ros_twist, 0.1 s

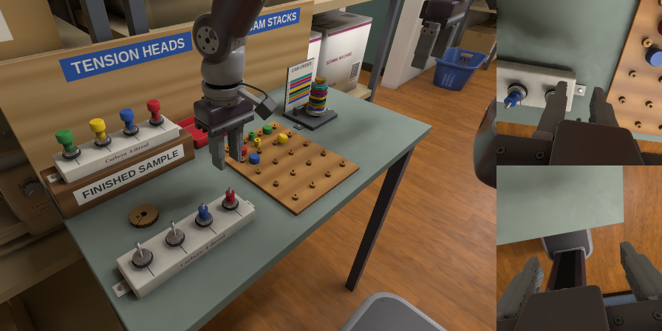R 332 -159 211, 0 0 -100, 0 -100 0, 94. L 460 348 102, -1 0 -100, -1 -100 0, 30. Base. Camera 87 637 454, 58 -53 -62, -67 -74 1

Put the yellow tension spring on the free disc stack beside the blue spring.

right_twist: {linear: {x: 0.000, y: 0.000, z: 0.000}, angular: {x: 0.00, y: 0.00, z: 0.00}}
right_gripper: {position: 0.094}
left_twist: {linear: {x: 0.096, y: -0.205, z: -0.039}, angular: {x: -0.02, y: -0.04, z: 0.00}}
left_gripper: {position: 0.030}
cmd_vel: {linear: {x: 0.000, y: 0.000}, angular: {z: 0.00}}
